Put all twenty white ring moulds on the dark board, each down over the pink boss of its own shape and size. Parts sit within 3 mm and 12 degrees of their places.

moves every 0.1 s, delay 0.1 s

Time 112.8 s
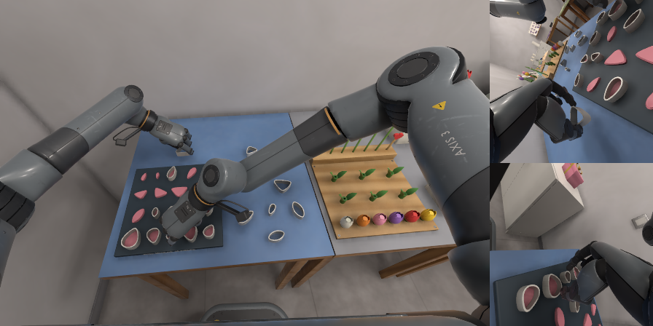C551 R462636305474594520431496428019t517521624i526571625m506544573r487540565e563542316 L446640374515594532404506527023t517481623i526428625m506457566r487459559e393579284 E498552

R542498501500483493500m500500501 L496497490500481500500
R542499501499483492500 L497498490500480500500
R542500501498484492500e514492496 L497498490500480500500
R542501501498484492500 L496498490500481500500
R542502502498483492500 L496498490500481500500
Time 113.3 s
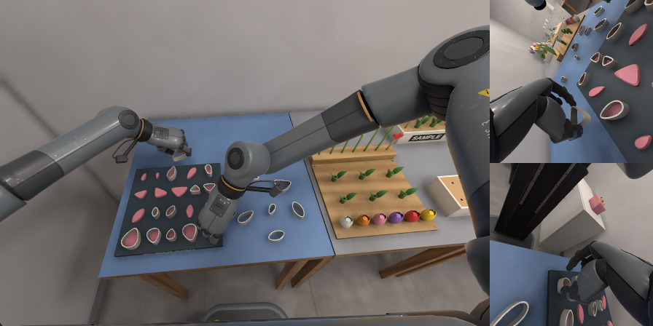C551 R483636305480597513453502412019t517522624i526571625m506544575r487540567e571537315 L444639370503594535400505494023t517481623i526428625m506457566r487459559e385577274 E498552

R542502502498483492500 L497499489500481500500
R542503501498483492500 L497499489500480500500
R541504501497484492500 L497498490500480500500
R541505501497484491500 L497498491500481500500
R540507502497485491500 L496498491500480500500
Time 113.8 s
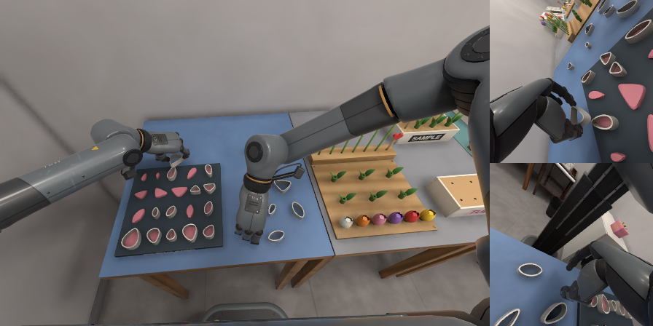C551 R505637305490599505483503402019t517522624i526571625m506544575r487540567e575534313 L442638364490594534409505459023t517481623i526428625m506457566r487459559e380576265 E498552

R531507502497488493500 L496499491500480500500
R520507501498492496500 L496500491500480500500
R510506500499496498500 L496500491500480501500
R503505500 L496499491500480501500
R500503500 L496499491500480500500
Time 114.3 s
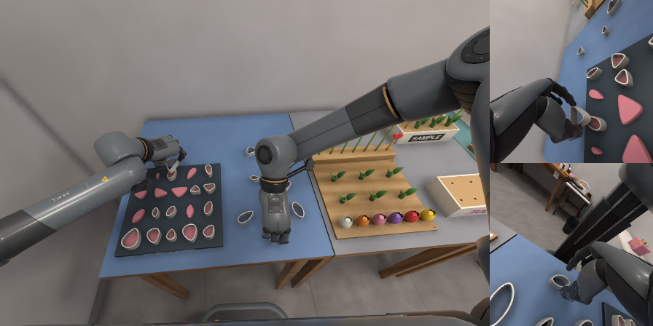C551 R520641305499600500501500400019t517522624i526571625m506544575r487540567e575534313 L439637358477593527432504427023t517481623i526428625m506457566r487459559e382587256 E498552

R500502500 L497500491500481500500
L496500491500481501500
L496500491500480501500
L497500491500480501500
L497500491500481501500
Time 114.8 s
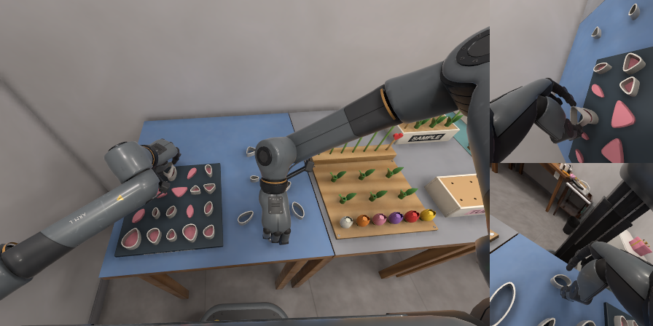C551 R520642305499600500501500400019t517522624i526571625m506544575r487540567e575535313 L437637353468593517463504407023t517481623i526428625m506457566r487459559e388596252 E498552

L496500491500481501500
L496501491500481500500
L496501491500481500500
L496501491499480501500
L496501491499480501500
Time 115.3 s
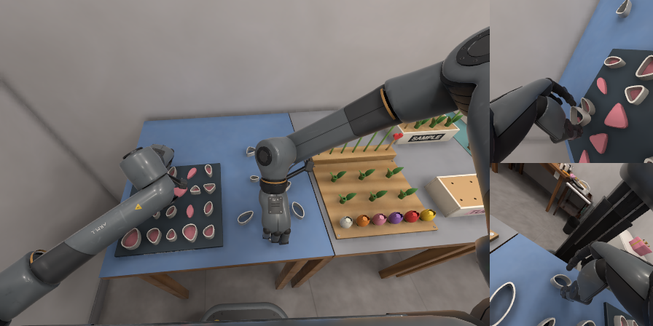C551 R520642305499600500501500400019t517522624i526571625m506544575r487540567e575535313 L434637348464593505498505400023t517481623i526428625m506457566r487459559e395603253 E498552

L496501492499481501500
L496501492500481501500
L495501491500480501500
L495501491500480500500
L495501492500481500500e512507507
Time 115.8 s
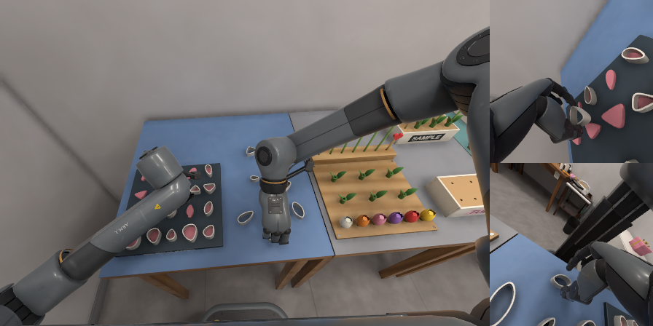C551 R520642305499600500501500400019t517522624i526571625m506544575r487540567e575535313 L432637343464593491535504406023t517481623i526428625m506457566r487459559e403609255 E498552

L496502492499481501500
L496503491499482501500
L497504493500486500500
L498504496500490500500
L499504498
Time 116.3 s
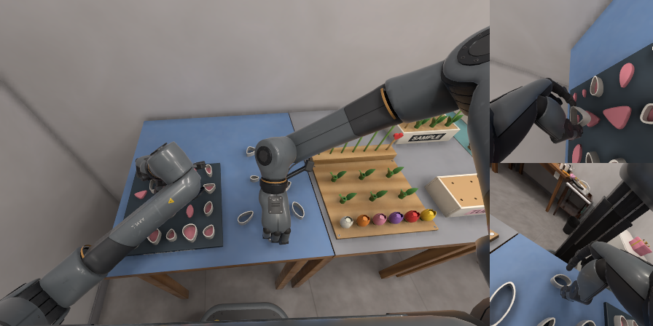C551 R520641305499600500501500400019t517522624i526571625m506544575r487540567e575534313 L430639338468593481560504420023t517481623i526428625m506457566r487459559e408612257 E498552

L499503499
L500503500
hold
hold
hold
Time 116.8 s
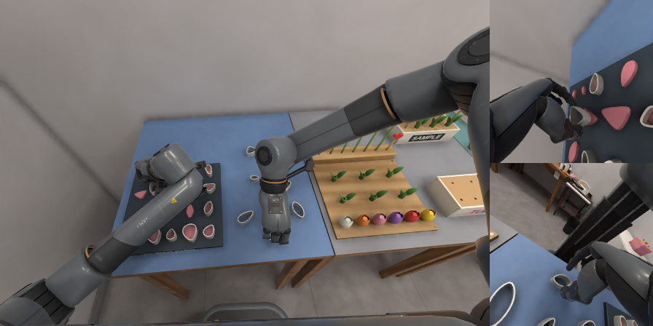C551 R520641305499600500501500400019t517522624i526571625m506544575r487540567e575534313 L430640338468593479563504423023t517481623i526428625m506457566r487459559e409613257 E498552

R500506498t500499500i500501500 L501506500501500501500
R500513497501499499500 L501512501502501501500
R500515498i500501500 L501513501502501500500
R500514500 L500510500
R500511500 L500507500
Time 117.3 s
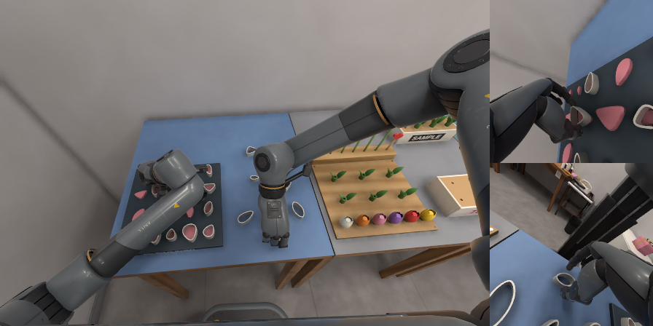C551 R520646305500600501502501400020t517521624i526572625m506544575r487540567e574537314 L430644339468593482563507422023t517481623i526428625m506457566r487459559e409613256 E498552

R500506500 L500504500
hold
hold
R500500499
hold
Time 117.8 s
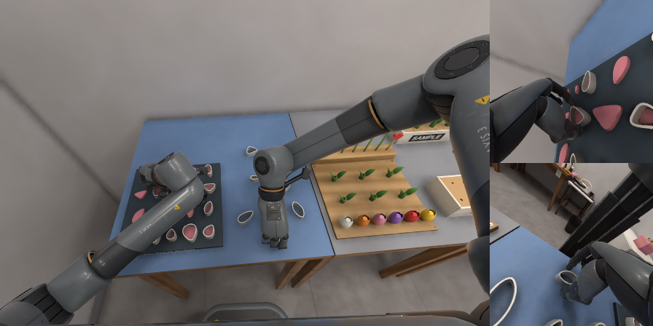C551 R519649305500600501502501400020t517521624i526572625m506544575r487540567e573539314 L430646338468593482563507422023t517481623i526428625m506457566r487459559e410613255 E498552

Rt500503500i499496500 Lt500495500i500505499m500499499r500499499
Rt500506500i499494500 Lt500498500i500502500m500499500r500500499
Ri499494500 Lt500501500i500499500m500501500r500501500
Rt500505500i499494500 Lt500501500i500498500m500501501r500501501
Rt500504500i499494500 Lt500502500i500498500
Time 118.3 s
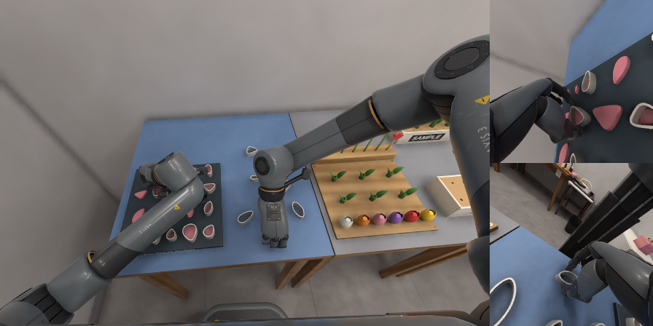C551 R519649305500600501502501400012t517526624i525566625m506544575r487540567e573539314 L430646338468593482563506422025t516483624i526426625m506457566r487459559e409613255 E498552

Rt501502499i500496499 Lt500503500i500498500
Rt501506498i500494497m500500498r500500498 Lt500504500i500496500
Rt501507498i499494497m500500497r500500497 Lm500500504r500500503
Rt501508498i500493498 Li500497500m500500506r500501505
Rm500500497r500500497 Lm500500506r500501506
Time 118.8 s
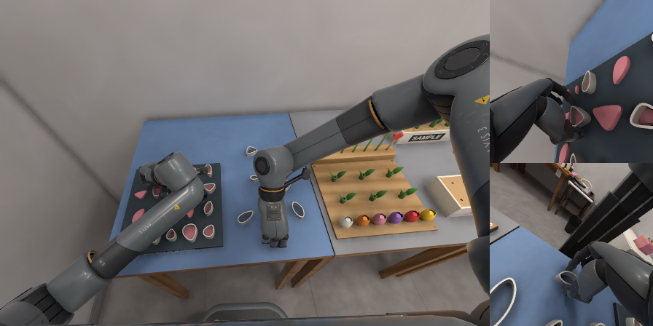C551 R520649305500600501502501400011t516527623i525564625m506544572r487540564e573539314 L430646338468593482563507422031t516486624i526422625m506457569r487459562e409613255 E498552

R500499500t501507499m500500497r500500497 Lm500499505
R500495500m500500497e501493499 L500496500r500500503
R500490500i499492498m500500497r500500497e500491499 L500492500
R500483500e505486497 L500485499m500500501
R500478500500501500500t502507499m500500497r500501498e505484496 L500480499
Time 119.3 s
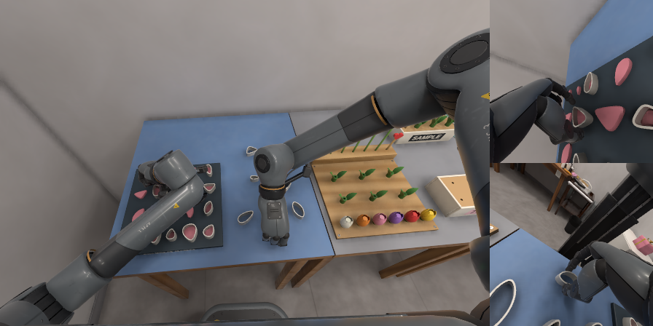C551 R520645305500600501502501400011t516527623i525564625m506544568r487540560e574536314 L430643338468593482563507422032t516487624i526421625m506456574r487460567e409613256 E498552

R496482501500504500500 L501482501500503499500
R491489503500508500500 L501485503500507497500
R484494505500513500500r500501499 L501486505499511494500
R479495507500517500500 L501485506499513492500
R477496507499519501500 L501485507500514491500e487493495
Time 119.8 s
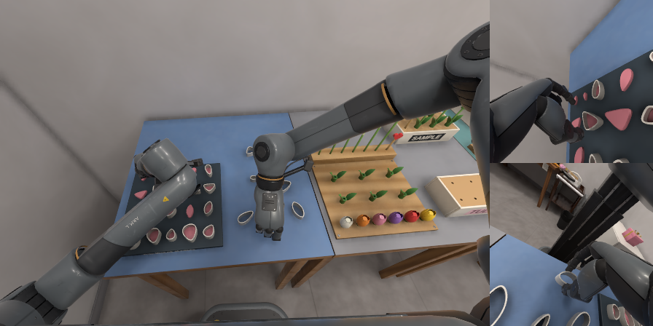C551 R513638307501600501484501401011t516526624i525564625m506544566r487542558e575533313 L431634340473595485551501414032t516487624i526421625m506456575r487460567e406611255 E498552

R478496507500519501500 L502486507501515491500
R479497507500519500500 L502488507502515491500
R478497507500519500500 L502489507502515491500
R478498507500518501500 L501490507502515491500
R478498507500518501500 L501491507503514491500
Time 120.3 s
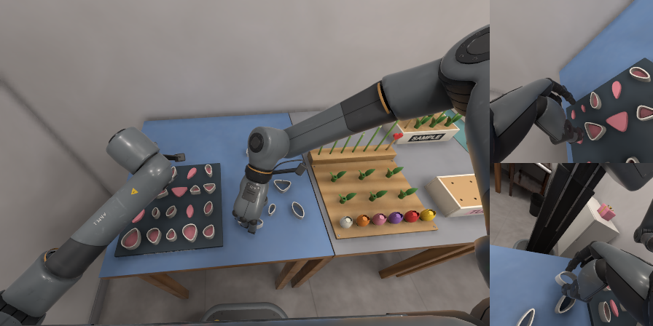C551 R503637310500600500454500411011t516526624i525564625m506544566r487542558e574534313 L432628344485599493528497404032t516487624i526421625m506456575r487460567e401609252 E498552

R478498507500519500500 L501493506503514491500
R478498507500519500500 L501494506503514491500
R478499507501519501500 L501497505503511493500
R478499507501519501500 L500500503503506495500
R478499507500518500500 L500501502
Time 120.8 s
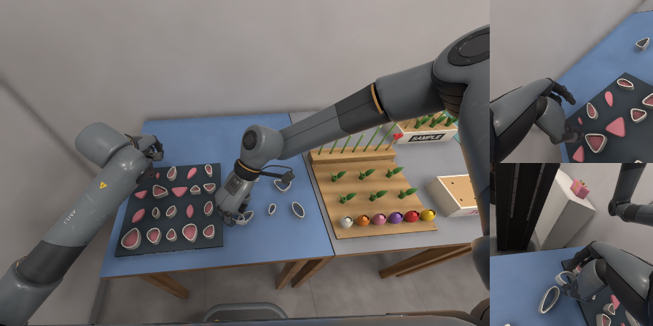C551 R490636315500600500424500435011t516526624i525564625m506544566r487542558e572536314 L433626348499600500504500400032t516487624i526421625m506456575r487460567e397607247 E498552

R478500507500518500500 L500501501500501499500
R478500507501519501500
R478500507501519501500 L500500500
R478500507500519500500
R478501507500518500500
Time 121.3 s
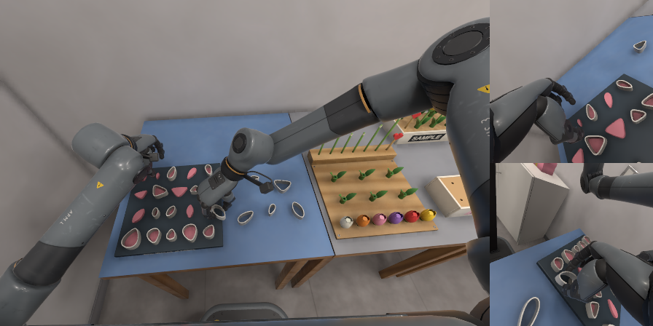C551 R478636318500600500406500465011t516526624i525564625m506544566r487542558e567535315 L433626348500600500503500400032t516487624i526421625m506456575r487460567e397607247 E498552

R478501507500518501500
R478501507501519501500
R478501507501519500500
R478502506500519500500
R478503507500519500500
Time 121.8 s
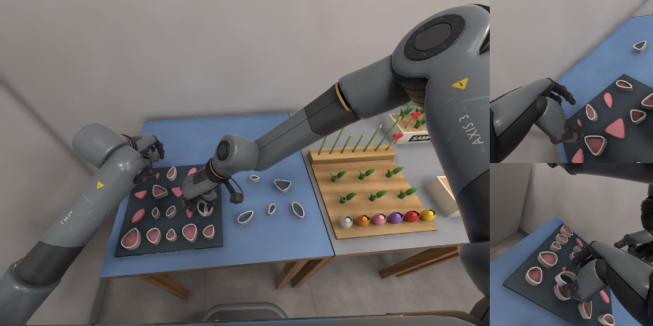C551 R467637322500600499400500496011t516526624i525564625m506544566r487542558e559533316 L433626348500600500503500400032t516487624i526421625m506456575r487460567e397607247 E498552

R479503507501518500500
R484504505501514500500
R490504503501509501500
R496504502
R499503500
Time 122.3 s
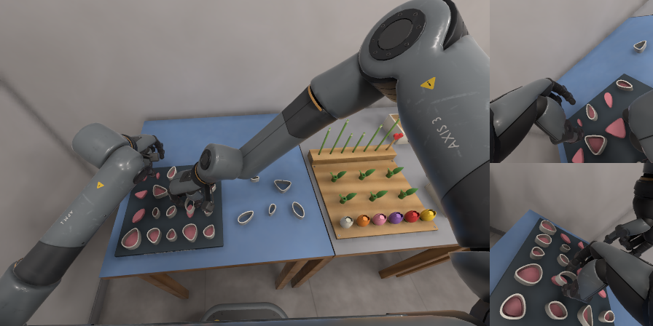C551 R459639325499600500402499521011t516526624i525564625m506544566r487542558e548531316 L433626348500600500503500400032t516487624i526421625m506456575r487460567e398607247 E498552

R500503500500500500500
hold
hold
hold
hold
R498503498500502499500
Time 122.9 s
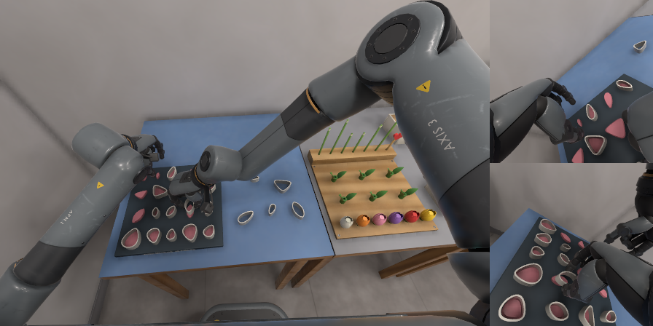C551 R458640325499600500402499521011t516526624i525564625m506544566r487542558e548532316 L433626348500600500503500400032t516487624i526421625m506456575r487460567e397607247 E498552

R496507496500503498500
R497509497500502499500
R498508499500501500500
R500507500
R501506500
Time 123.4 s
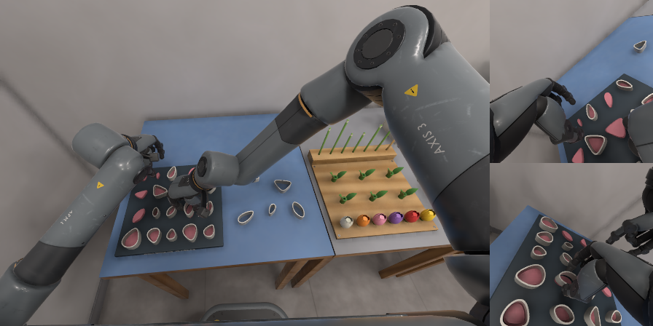C551 R457643324501600499403501525011t516526624i525564625m506544566r487542558e545533316 L433626348500600500503500400032t516487624i526421625m506456575r487460567e398607247 E498552

R500504500
R499503499
R500502499
hold
hold
